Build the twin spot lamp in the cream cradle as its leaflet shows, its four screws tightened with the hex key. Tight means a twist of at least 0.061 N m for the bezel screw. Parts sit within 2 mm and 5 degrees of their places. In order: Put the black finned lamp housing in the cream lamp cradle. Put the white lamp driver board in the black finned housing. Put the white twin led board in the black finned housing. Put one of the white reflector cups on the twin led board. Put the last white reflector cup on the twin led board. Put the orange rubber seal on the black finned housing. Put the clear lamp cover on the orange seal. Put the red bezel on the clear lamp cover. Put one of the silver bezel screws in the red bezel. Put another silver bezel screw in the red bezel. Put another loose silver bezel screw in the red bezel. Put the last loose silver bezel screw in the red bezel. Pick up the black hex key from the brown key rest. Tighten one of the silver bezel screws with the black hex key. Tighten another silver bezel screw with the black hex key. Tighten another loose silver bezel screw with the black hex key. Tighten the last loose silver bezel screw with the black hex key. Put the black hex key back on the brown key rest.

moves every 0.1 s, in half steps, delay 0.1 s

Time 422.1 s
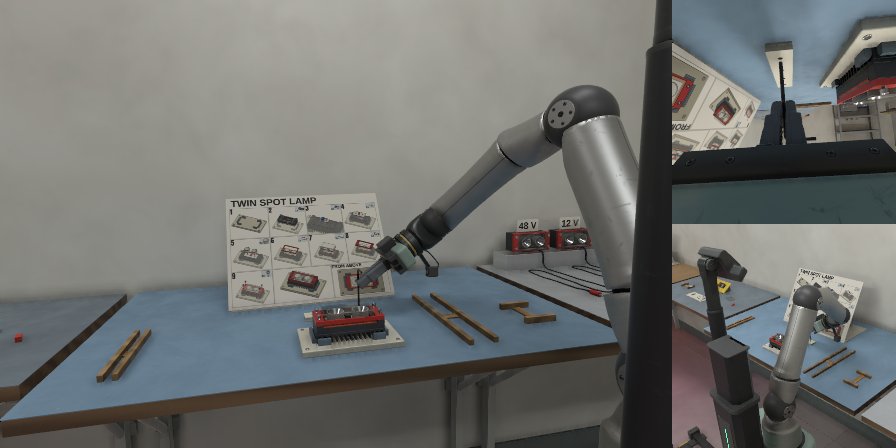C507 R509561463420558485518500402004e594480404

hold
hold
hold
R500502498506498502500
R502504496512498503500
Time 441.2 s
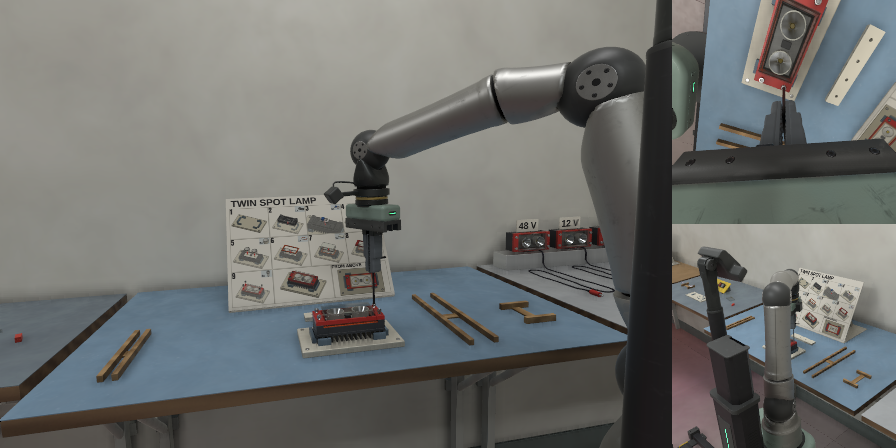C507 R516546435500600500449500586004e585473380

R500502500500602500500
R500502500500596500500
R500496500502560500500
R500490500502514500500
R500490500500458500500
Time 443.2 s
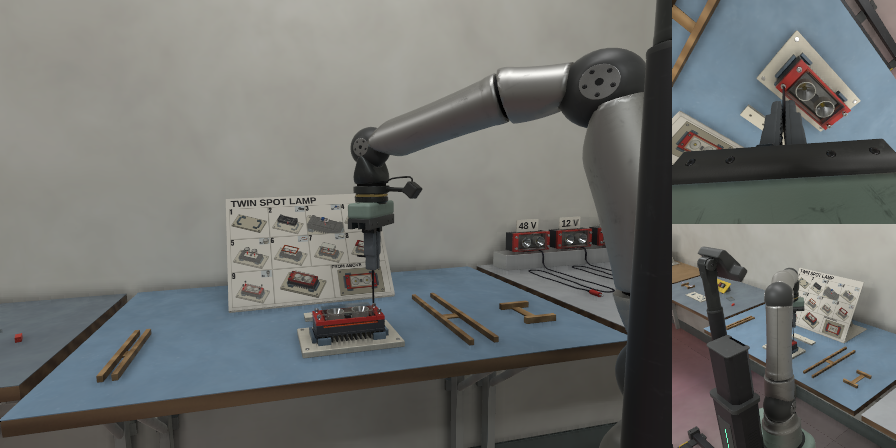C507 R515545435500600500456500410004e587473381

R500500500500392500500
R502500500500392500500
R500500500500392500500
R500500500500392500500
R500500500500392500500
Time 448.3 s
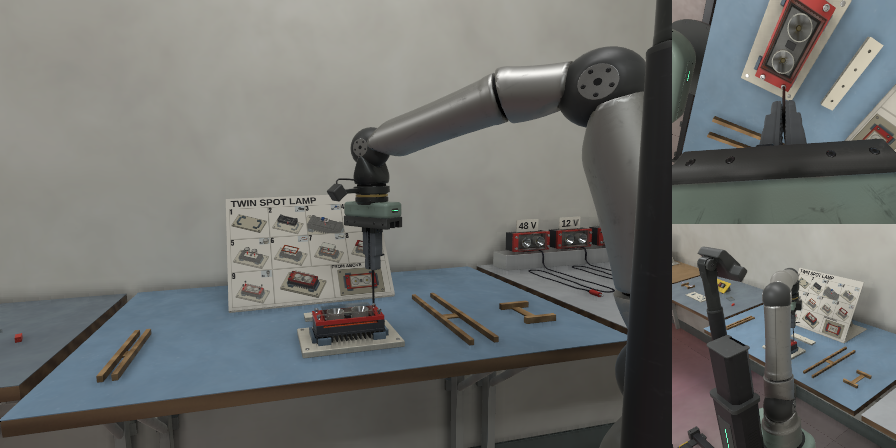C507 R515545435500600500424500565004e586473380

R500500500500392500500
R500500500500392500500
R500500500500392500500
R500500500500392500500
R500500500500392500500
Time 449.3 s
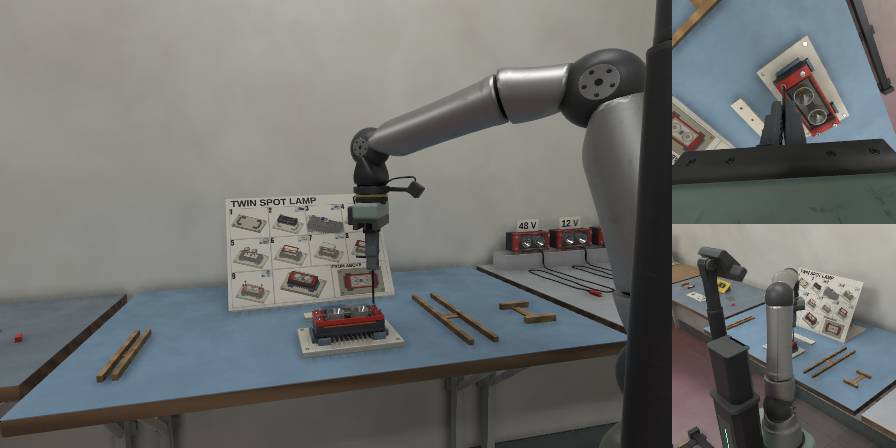C507 R515545435500600500478500403004e587473381

R500500500500392500500
R500500502500392500500
R500500500500392500500
R500500500500392500500
R500500500500392500500
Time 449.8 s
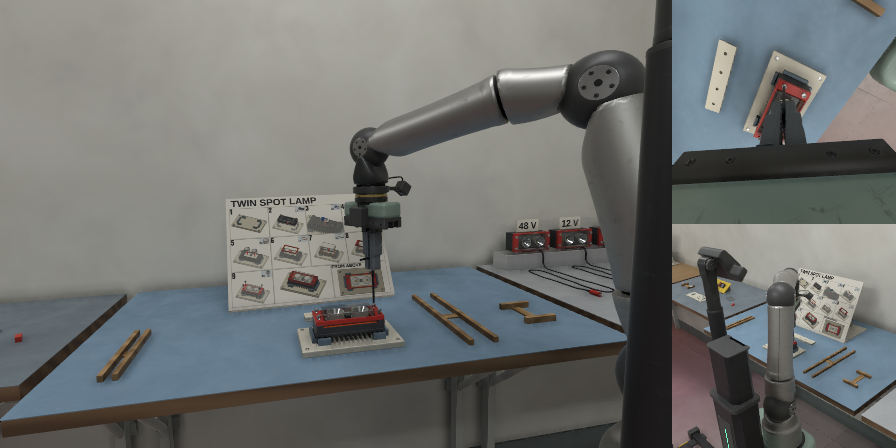C507 R515545435500600500572499431004e587473383

R500500500500392500500
R502500500500392502500
R502500500500394502500
R500502500500400500500
R498508500500438500500
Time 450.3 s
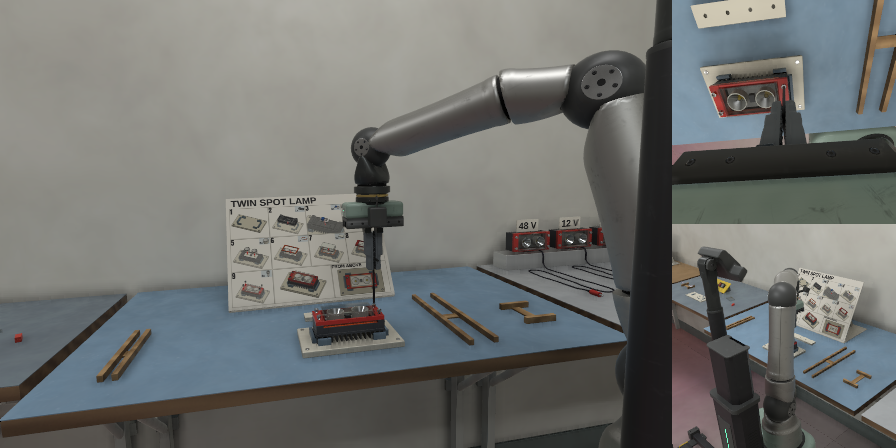C507 R516545435500600500597500525004e589473383

R500512500
R500508500500498500500
hold
R500502500500500500500
hold
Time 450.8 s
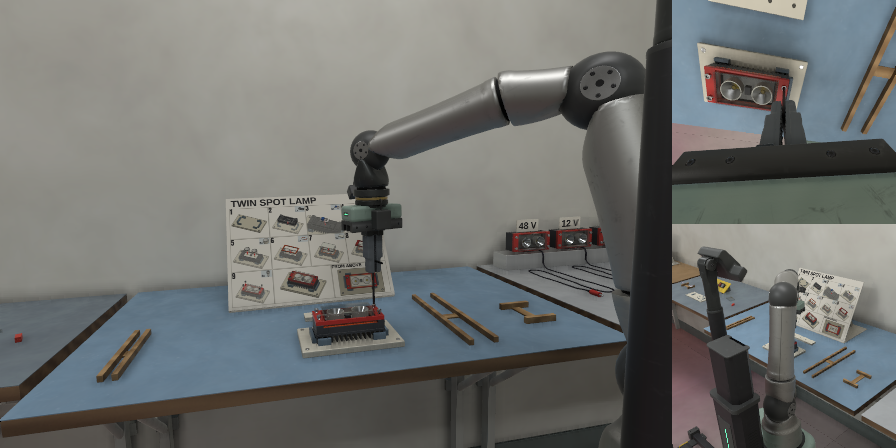C507 R516546435500600500590500543004e588473384

R500502500500508500500
R500502500500546500500
R500502500500588500500
R500504500500606500500
R500504500500608500500
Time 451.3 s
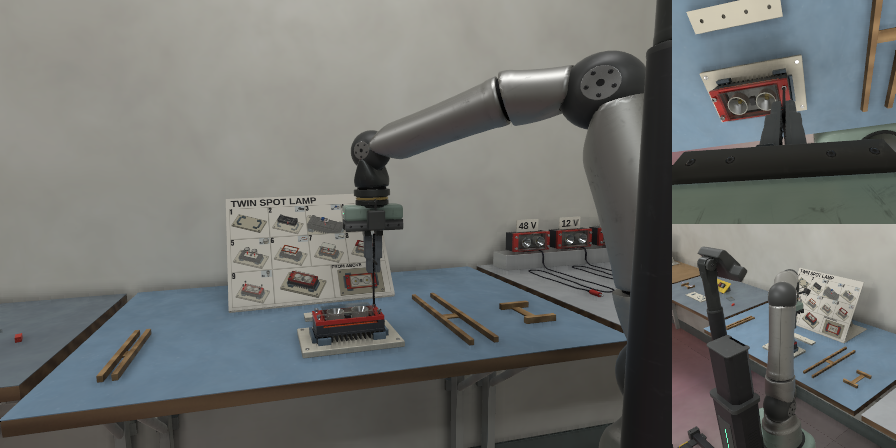C507 R516546435500600500600500500004e588473383

R500504500500610500500
R500502500500610500500
R500504500498610500500
R498504500498610500500
R498504500500610498500
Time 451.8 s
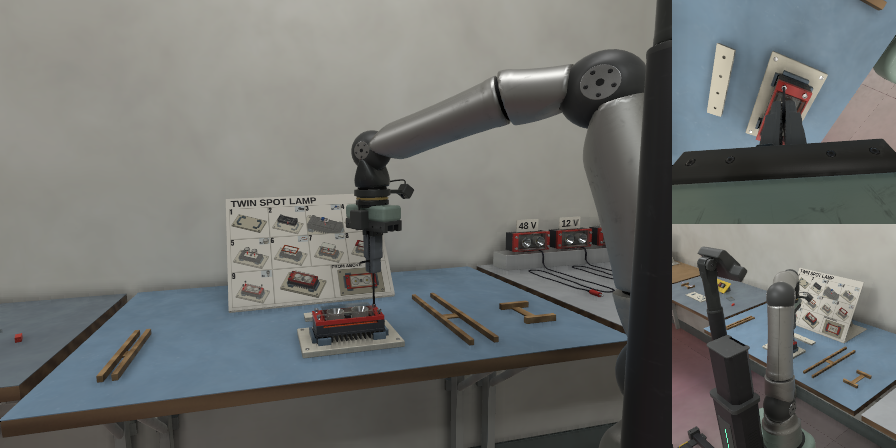C507 R516546435500600500552500415004e588473382

R498502498500610498500
R500504500500610500500
R500504500500610502500
R500504500500610502500
R498502500500608500500
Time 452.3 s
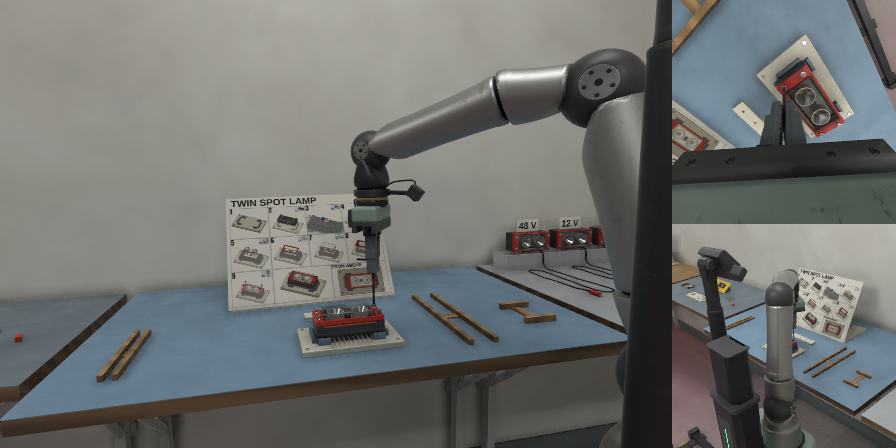C507 R516546435500600500453500412004e587473382

R498502500500608500500
R500504500500610500500
R500504500500610502500
R500502500500610500500
R498502500500608500500
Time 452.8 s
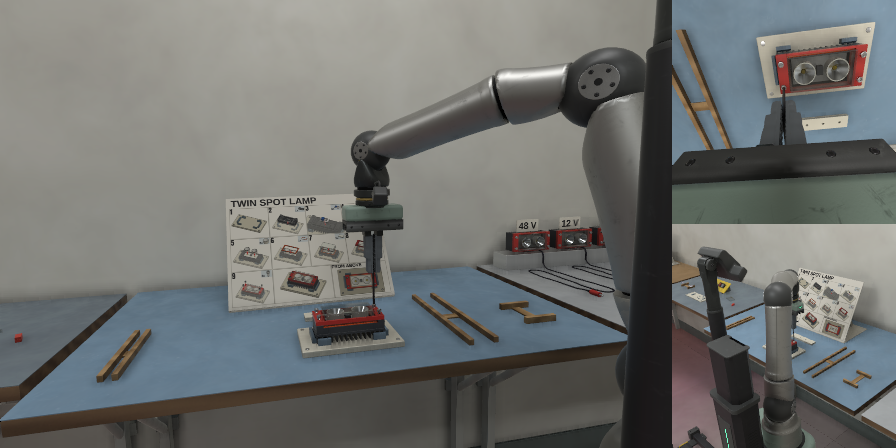C507 R516546435500600500400500495004e586473381

R500504500500608500500
R500504500500610502500
R500502500500610502500
R498502500500608500500
R498504500500608500500
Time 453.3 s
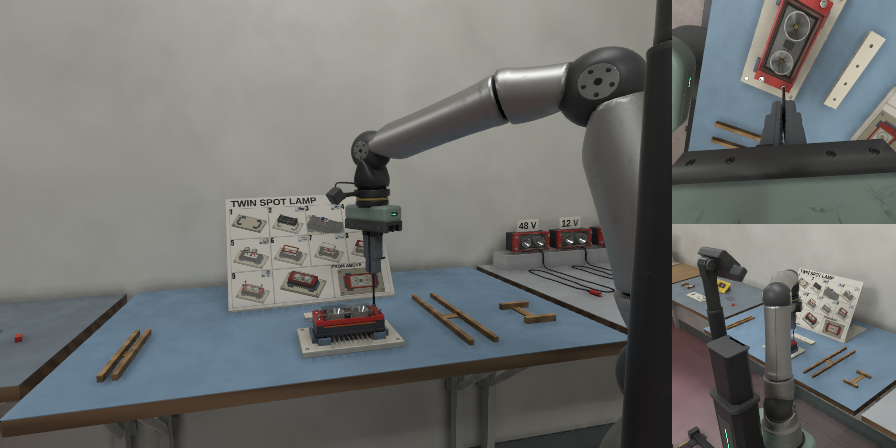C507 R516546435500600500444500583004e586473380

R500502500500610500500
R500502500500602502500
R500496500500564500500
R500490500500514500500
R498492500500458500500
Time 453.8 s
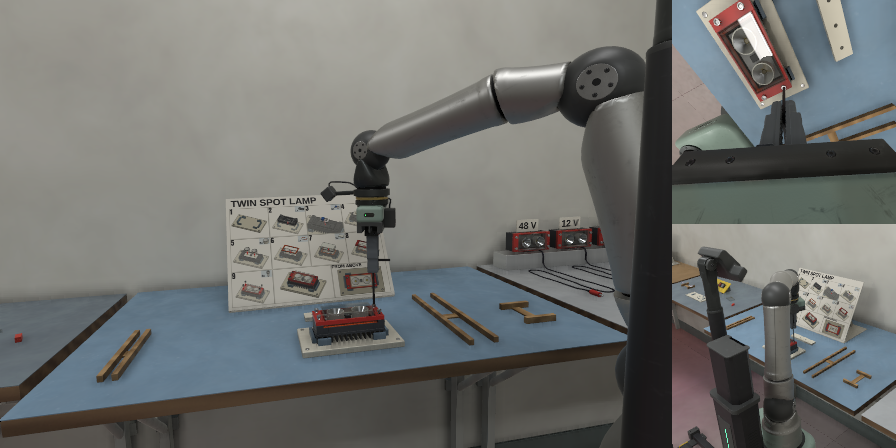C507 R516546435500600500519500598004e585473379

R500494500500414500500
R500500500500396500500
R500500500500392500500
R500500500500392500500
R500500500498392500500
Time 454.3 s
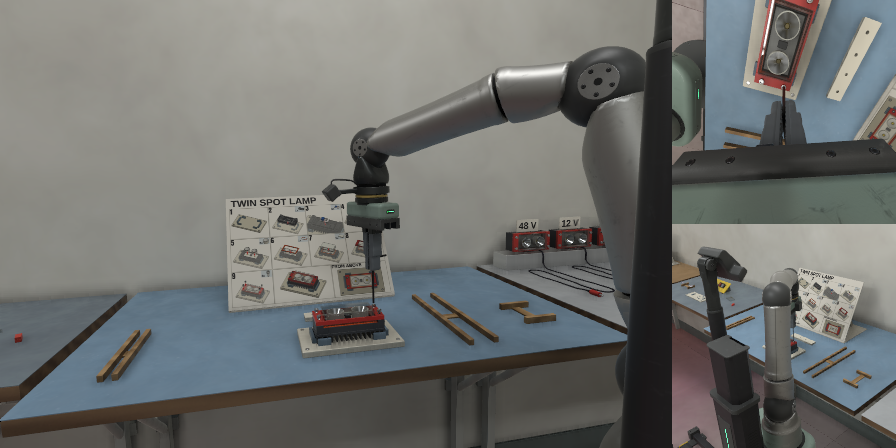C507 R515545435500600500439500579004e586473380

R500500500498392500500
R500500500500394500500
R500500500500394500500
R500500500500392500500
R500500500500392500500
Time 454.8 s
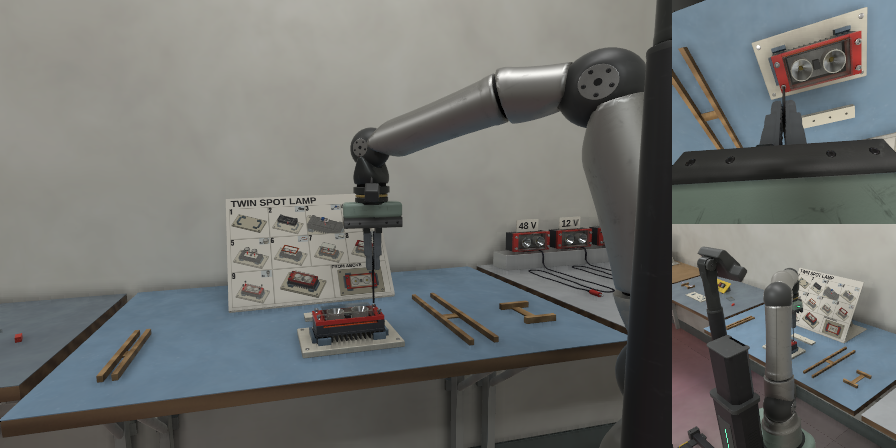C507 R515545435500600500401500489004e586473381

R500500498500392500500
R500500500500392500500
R500500500500392500500
R500500500500392500500
R500500500500392500500
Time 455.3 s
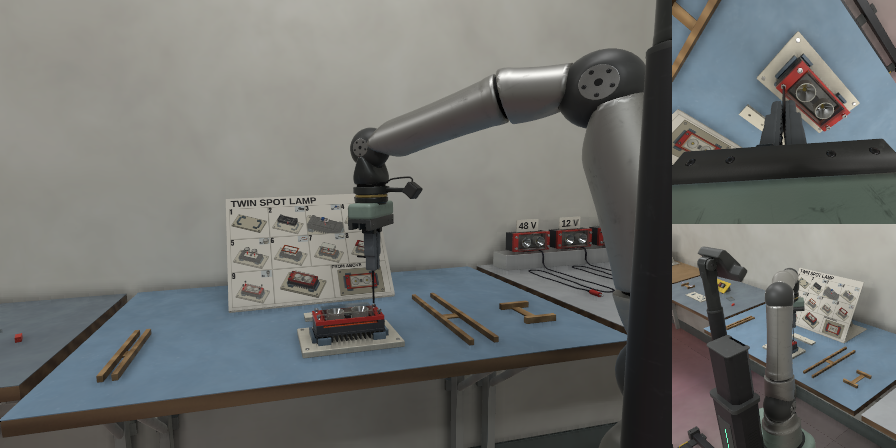C507 R515545435500600500459500409004e587473381

R500500500500394500500
R500500500500392500500
R500500500500392500500
R500500500500394500500e498500496
R500500500500394500500
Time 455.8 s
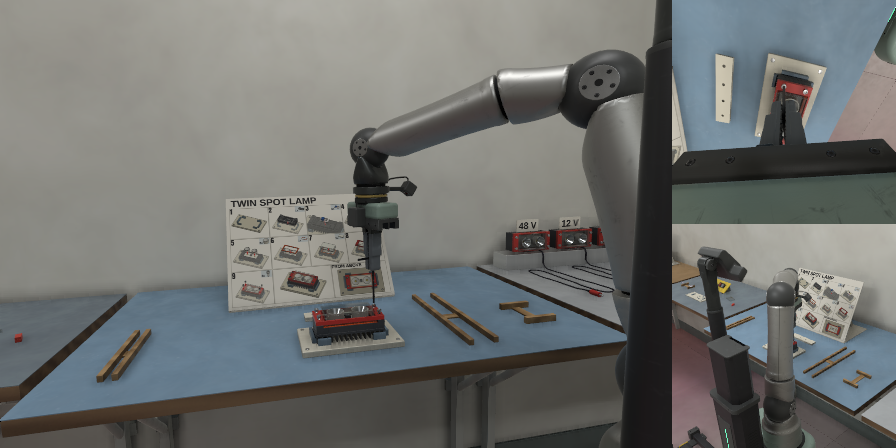C507 R516545435500600500557500418004e587473382

R500500500500392500500
R502500502500392500500
R500500500500392500500
R500500500500392500500
R500502500500400500500
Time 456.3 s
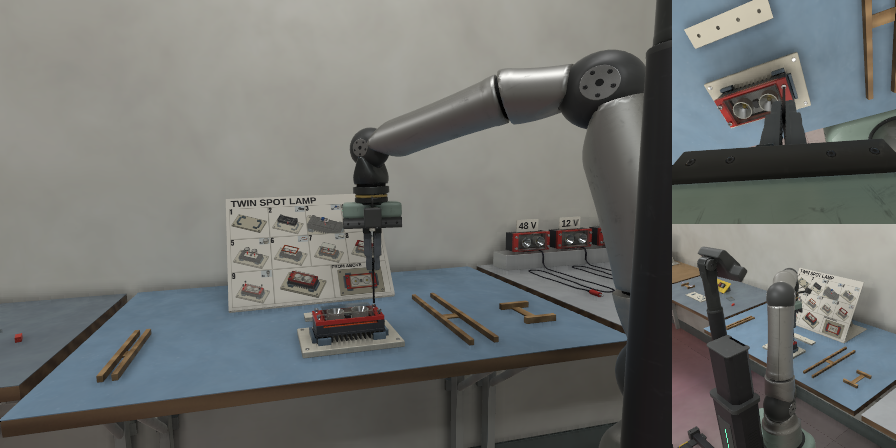C507 R516545435501600500600499506004e588473382

R500506500500438500500
R500512500
hold
R500504500500500500500
hold
hold
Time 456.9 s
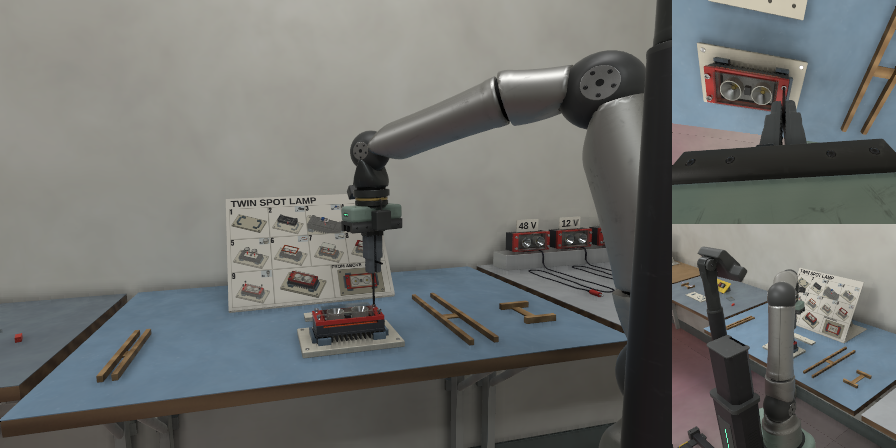C507 R516546435500600501590499543004e588473383

R500502500498546500500
R500502500498592500500
R500502500500608500500
R500502500500608500500
R500502500500608500500
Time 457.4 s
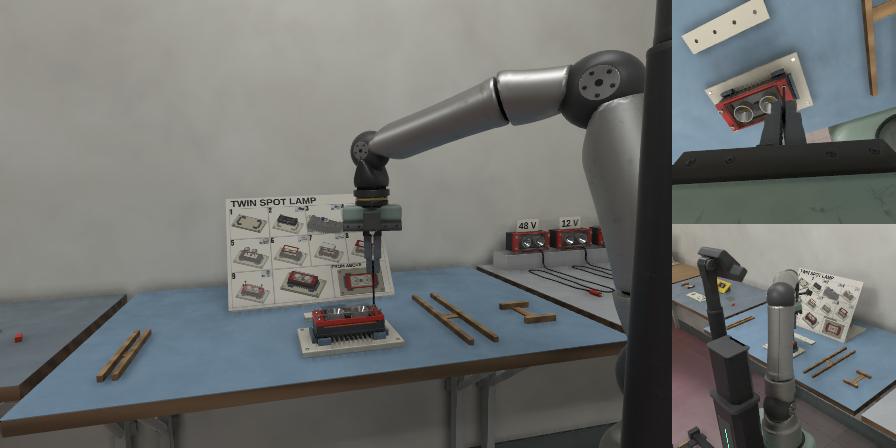C507 R516546435500600500598500480004e588473383

R500504500500610500500
R500504500500610500500
R500504500500610500500
R498504500500608498500
R498504500500608500500
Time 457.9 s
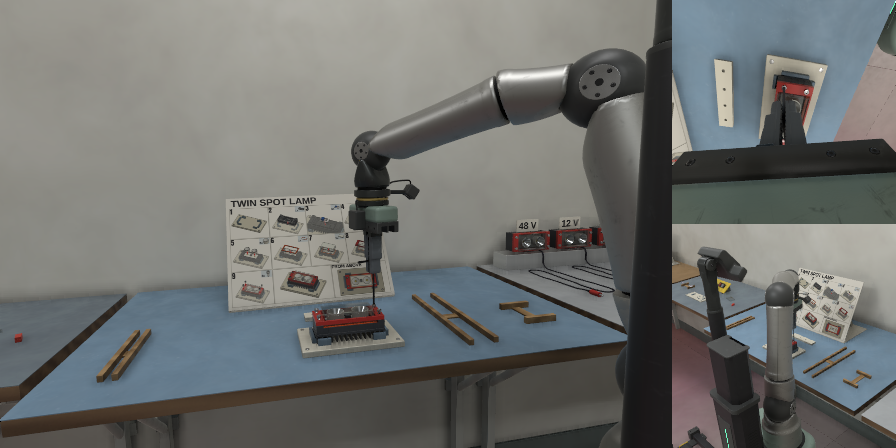C507 R516546435500600500533500406004e587473382

R500504500500610500500
R500504500500610500500
R500504500498610500500
R500504500500608500500
R498504500500608500500
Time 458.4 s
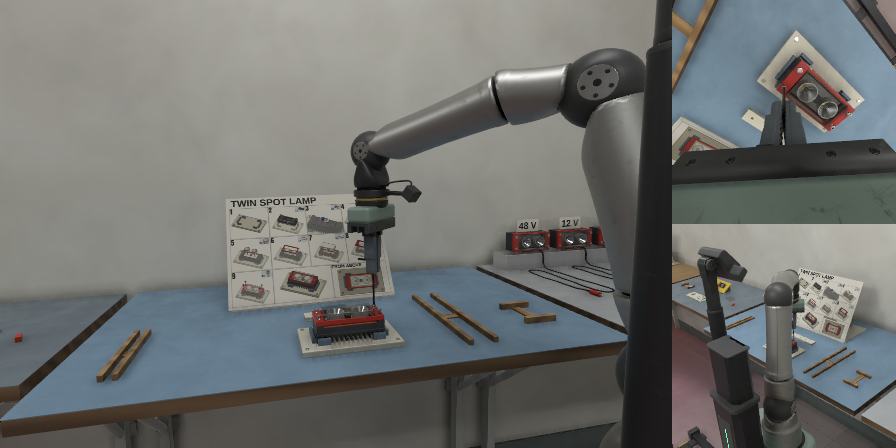C507 R516546435500600500436500423004e586473381

R498504500500610500500
R500504500500610500500
R500502500500608502500
R500504500500608502500
R498504500500610500500
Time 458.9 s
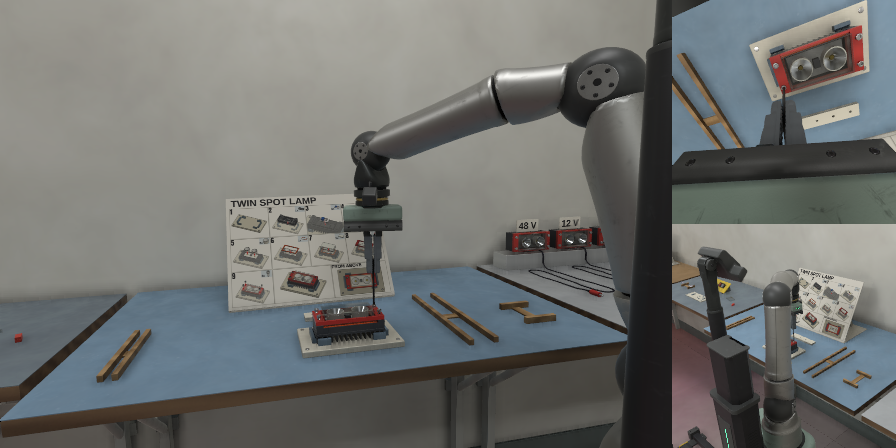C507 R516546435500600500401500515004e586473380

R498504500500610500500
R500502500500608500500
R500504500500608500500
R500504500500608500500
R500504500500608500500
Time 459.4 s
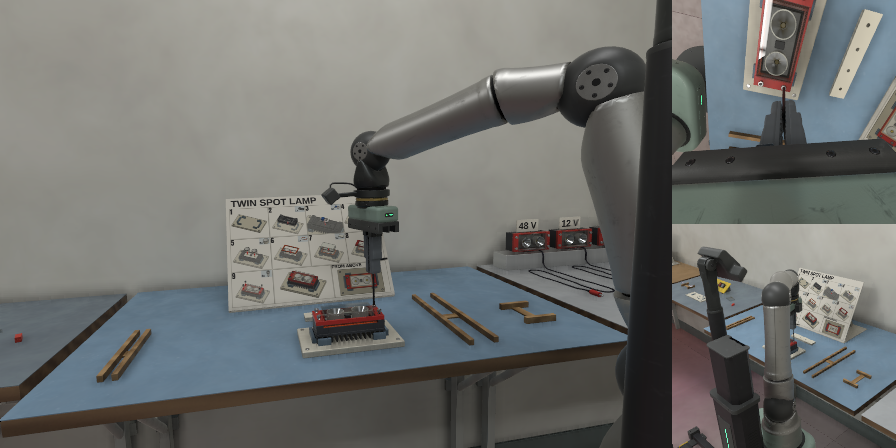C507 R516546435500600500463500593004e585473379

R500502500500602500500
R500496500500564500500
R498490500500514500500
R498490500500456500500
R500496500500414500500
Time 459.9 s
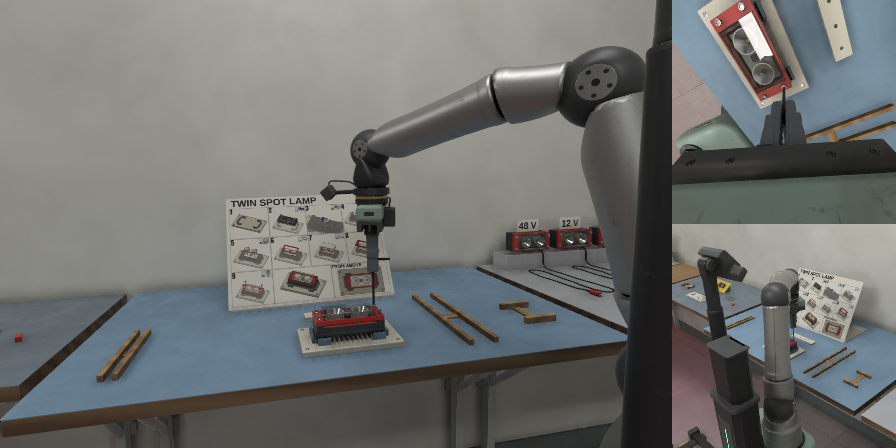C507 R515545435500600500514500599004e585473379

R500500500500396500500
R500500500500392500500
R500500500500392500500
R500500500500394500500
R500500500500394500500
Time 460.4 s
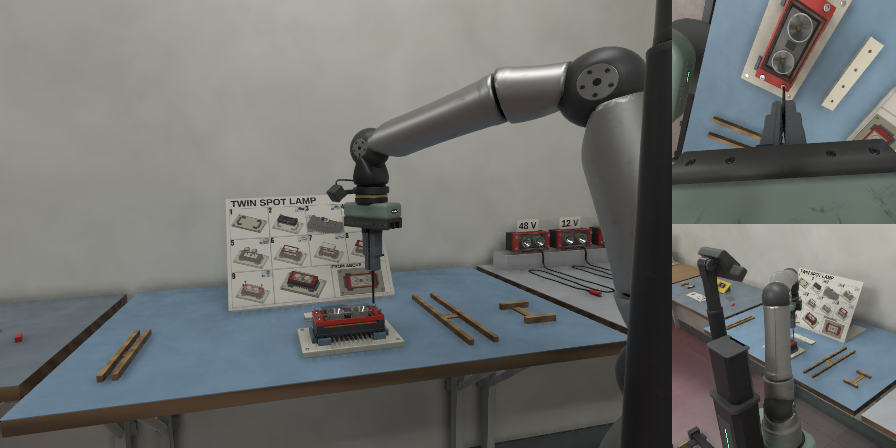C507 R515545435500600500424500565004e585473380

R500500500500392500500
R500500500498392500500
R500500500498394500500
R500502500500392500500
R500500500500392500500
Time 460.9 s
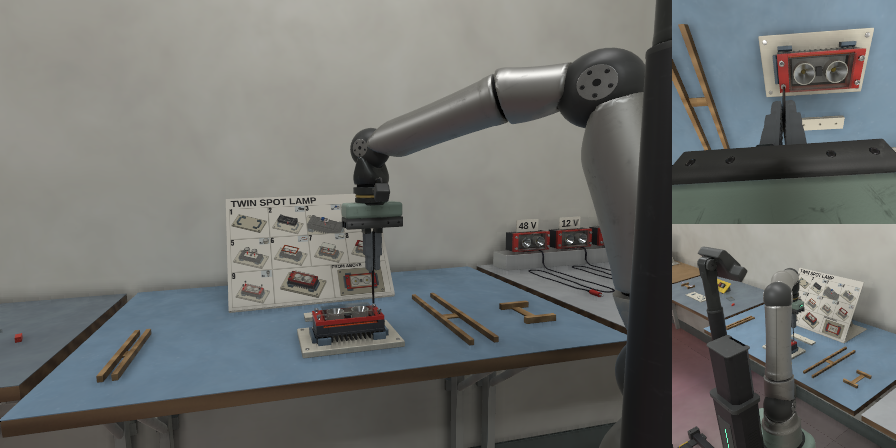C507 R515545435500600499405500469004e586473381

R500500500500392500500
R500500500500392500500
R500500498500392500500
R500500500500394500500
R502500500500392500500
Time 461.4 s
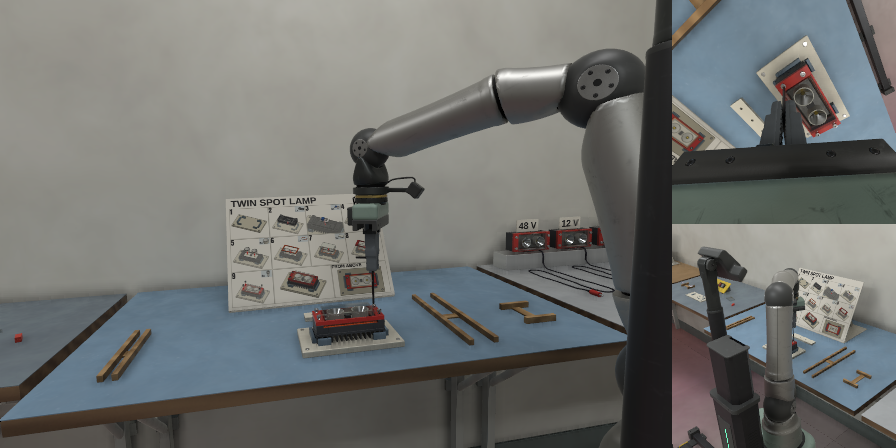C507 R515545435500600500478500403004e586473381

R500500500500392500500
R500500500500392500500
R500500500500392500500
R500500500500394502500
R500500500500392502500
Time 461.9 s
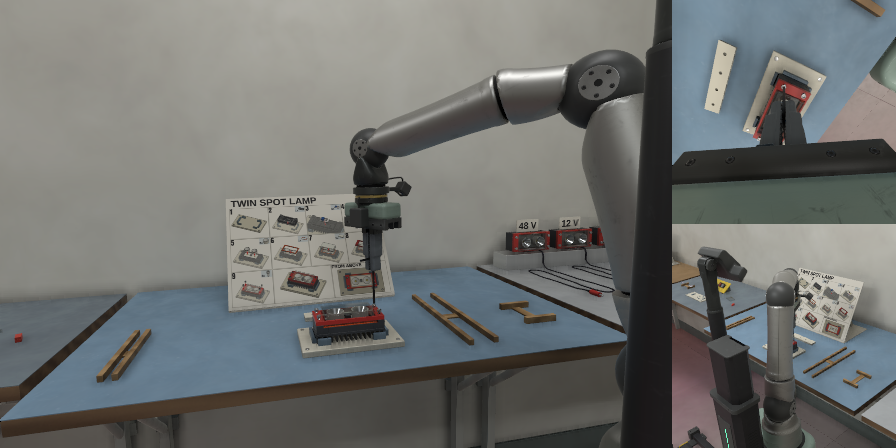C507 R516545435501600500572500431004e587473382

R500500500500392500500
R500500500500394500500
R500500500500394500500
R500500500500400500500
R500506502500438500500
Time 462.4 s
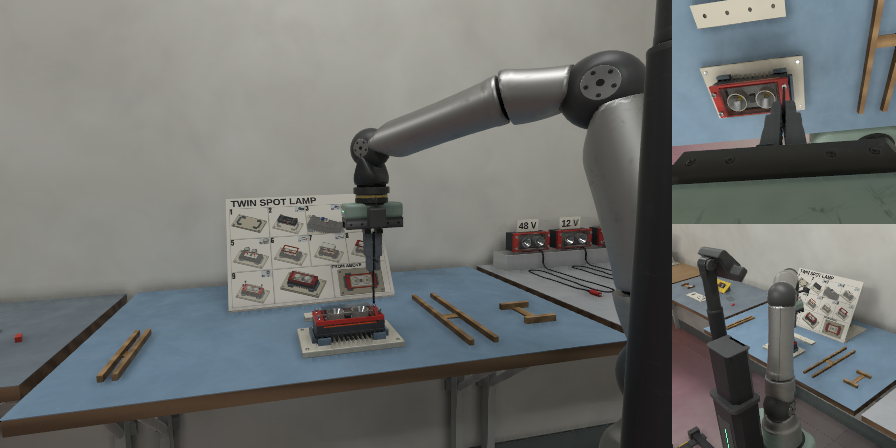C507 R516545435500600500597500525004e588473383

R500512500500478500500
R500510500
hold
hold
R500504500500546500500
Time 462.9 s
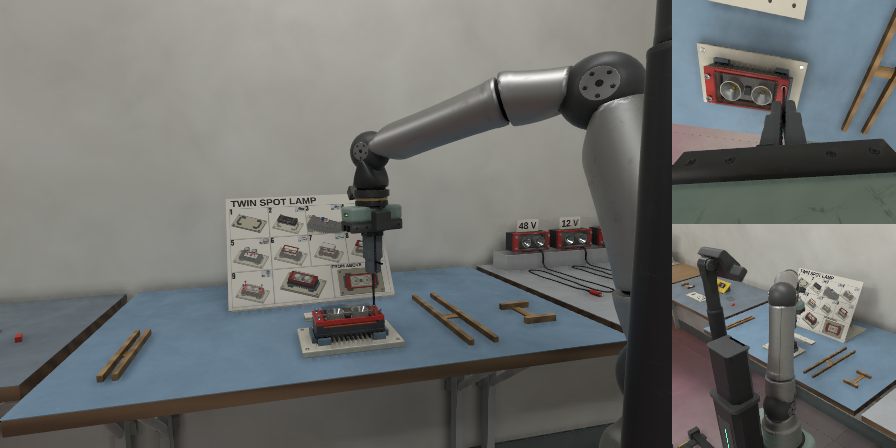C507 R516546435500600500590500543004e588473384

R500504500500590500500
R500502500500604500500
R500502500500606500500
R500504500500606500500
R500504500500606500500
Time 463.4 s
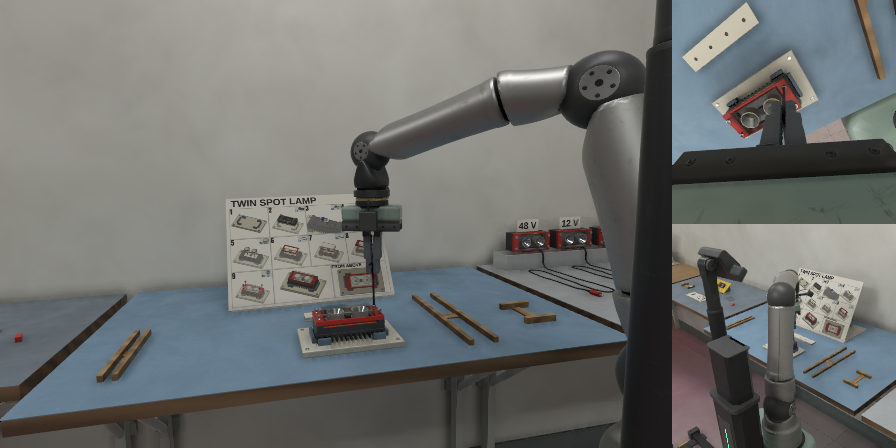C507 R516546435500600500593500462004e588473383

R500502500500608500500
R500502500500608500500
R498504500500606500500
R498504500500606500500
R498502500498606500500
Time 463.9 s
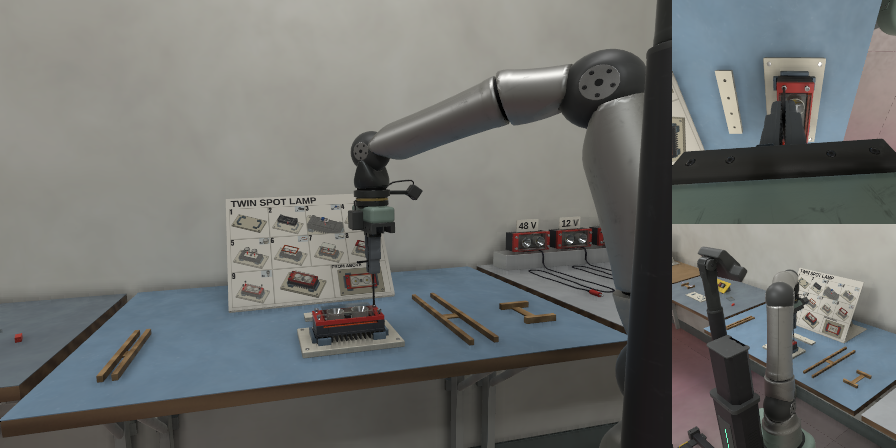C507 R516546435500600500518500402004e587473382

R500502500498606500500
R500504500500606500500
R500504498500606500500
R498504500500606500500
R498502500500606500500
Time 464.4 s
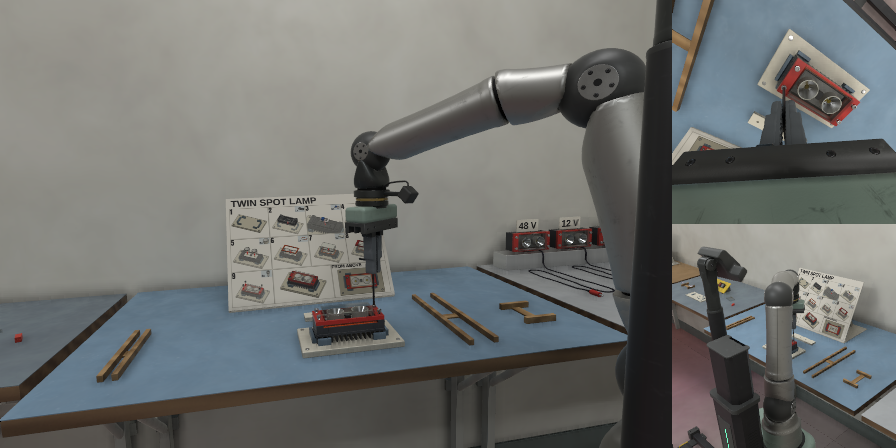C507 R516546435500600500427500432004e586473381

R498502500500606500500
R500504500500606502500
R500504500500606502500
R500502500500606500500
R498502500500606500500
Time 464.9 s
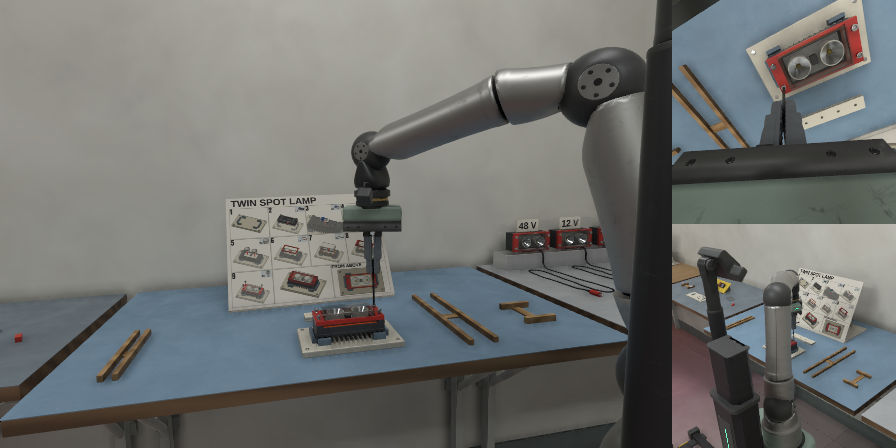C507 R516547435500600500403500526004e586473380

R500502500500598500500
R500496500500560500500
R500490500500514500500
R500490500500462502500
R500494500500420500500
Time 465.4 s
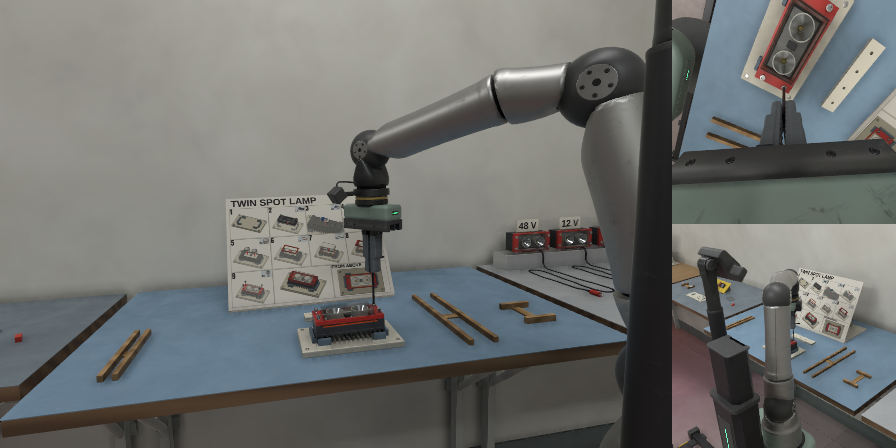C507 R515546435500600500428500569004e585473380

R500498500500400500500
R498502500500398500500
R500500500500400500500
R500502500500406500500
R500506500500442500500
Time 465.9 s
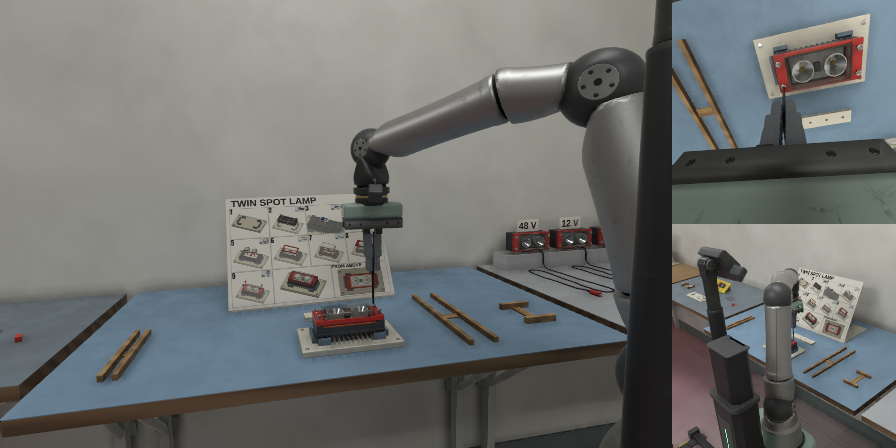C507 R515545435500600500401500484004e586473380

R500512500500480500500
R500510500
R498506500500500500500
hold
hold
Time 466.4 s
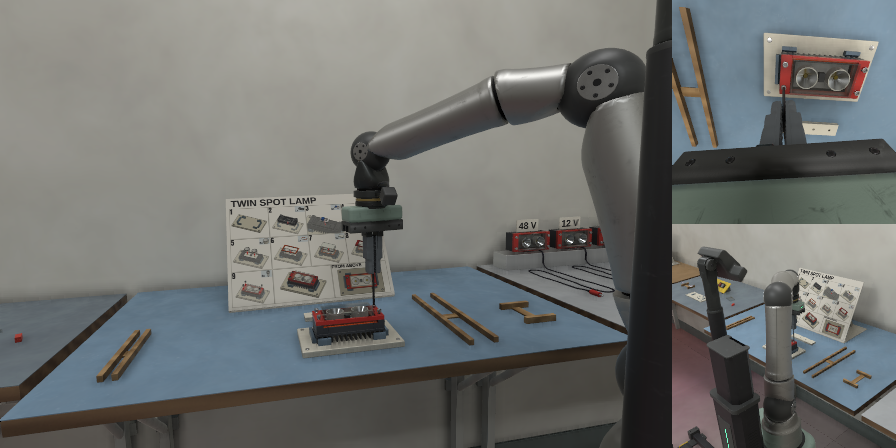C507 R515547435500600500406500467004e586473381

R500502500500536500500
R500502500500572500500
R500504500500586500500
R500502500500586500500
R500502500500578500500
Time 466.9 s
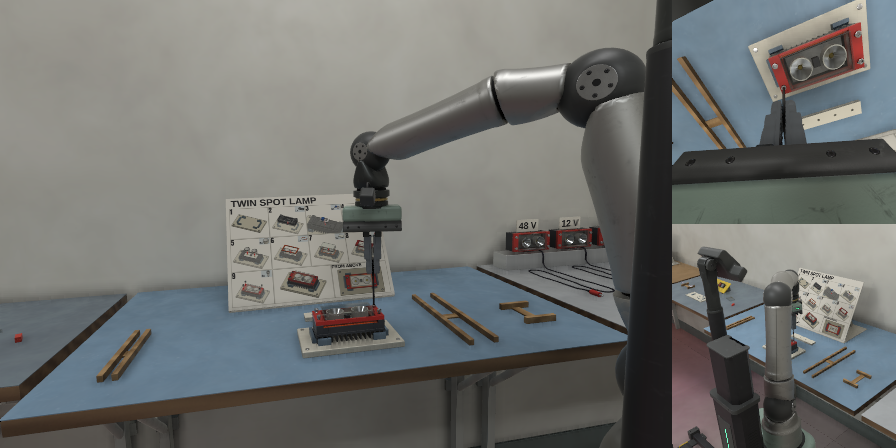C507 R516547435500600500401500516004e586473381

R500502500500568500500
R500502500500554500500
R498502500500544502500
R498502500500536502500
R498502500500530500500
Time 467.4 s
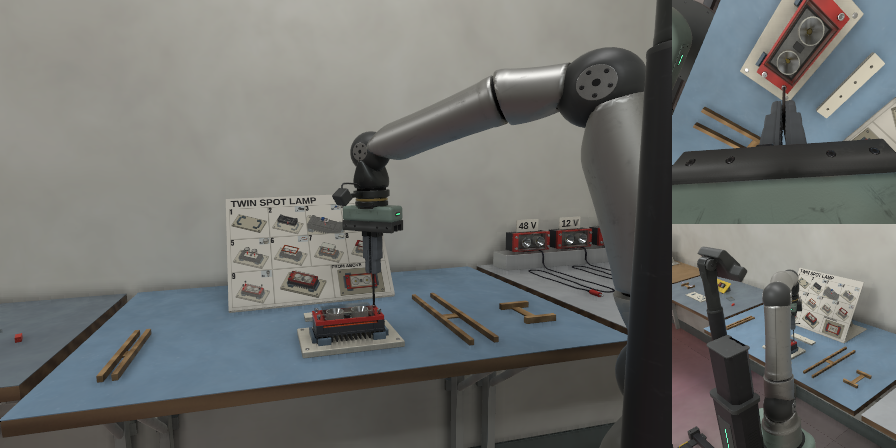C507 R516547435500600500423500563004e585473380

R498502500500518500500
R500502500500508502500
hold
hold
R498502500500480502500
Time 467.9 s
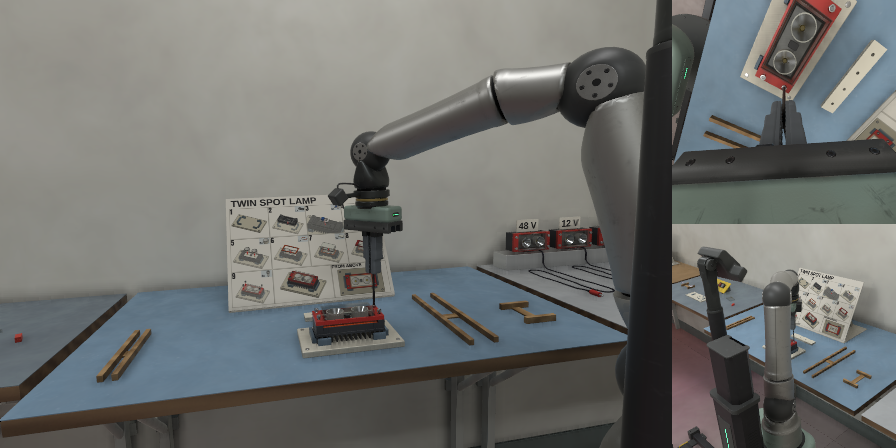C507 R516547435500600500429500571004e585473380

R498500500500460502500
R500494500500470500500
R500488500
R500480500
R500476500500500500500
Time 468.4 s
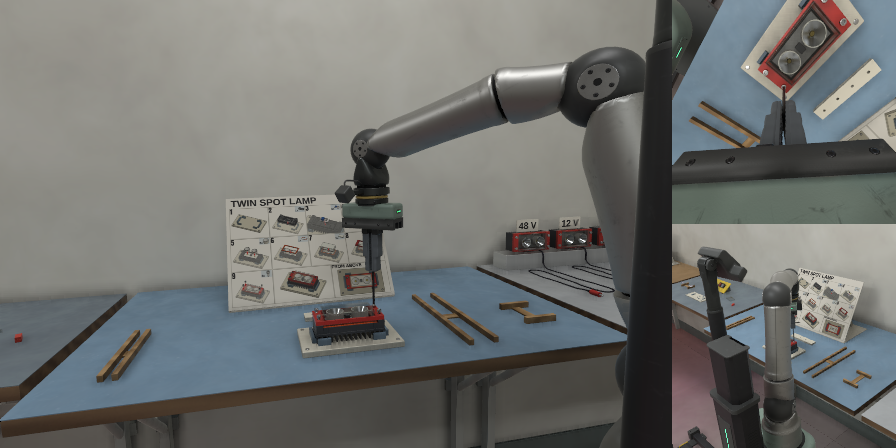C507 R516545435500600500417500555004e586473380

R500484500
R500494500
hold
hold
R488500495500458500500
R477500490500416500500
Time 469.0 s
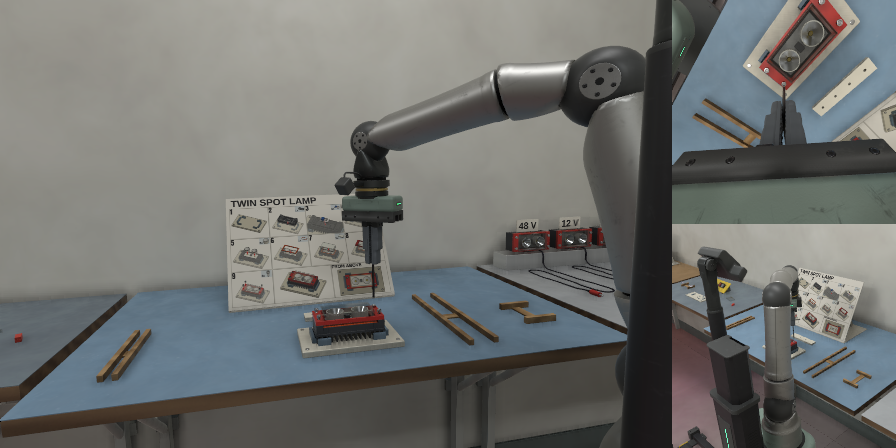C507 R516542435500600500417500555004e586473379

R475500488500404500500
R477500488500404500500
R477500488500402500500
R477500488500402500500
R475500486500402500500
